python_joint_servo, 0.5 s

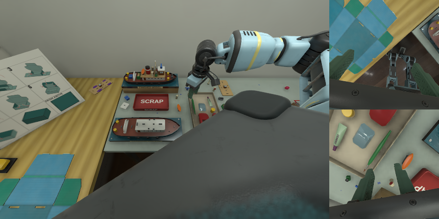R joints 125 73 -108 117 -92 80 -152, 424 -376 105, 0 1 -100, -26 97 1, 39. L joints 12 137 35 107 137 -89 37, 399 297 404, 1 0 -100, 0 -100 0, 110. Torso joints 421. Base. Head -32 54. Camera 168 -39 518, 49 -31 -81, -54 -84 0
right.servo_j([2.174, 1.281, -1.888, 2.038, -1.597, 1.398, -2.651])
right.gripper.move(0.039)
left.servo_j([0.210, 2.383, 0.619, 1.874, 2.396, -1.548, 0.652])
left.gripper.move(0.110)
torso.move(0.421)
base.move(0.000, 0.000, 0.000)
head.move(-0.566, 0.950)

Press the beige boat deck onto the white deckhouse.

right.servo_j([2.140, 1.514, -1.849, 1.805, -1.596, 1.424, -2.653])
right.gripper.move(0.026)
left.servo_j([0.209, 2.384, 0.618, 1.874, 2.396, -1.549, 0.652])
torso.move(0.420)
